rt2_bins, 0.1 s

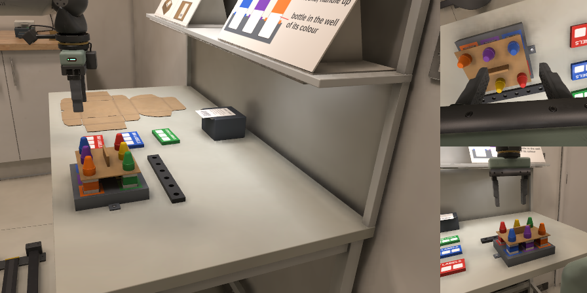R 334 215 200, 1 0 -100, 17 99 0, 69. Base. Camera 292 -695 465, 37 84 -39, 92 -38 5

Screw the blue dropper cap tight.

0 128 128 132 128 128 128 94 128 128 128
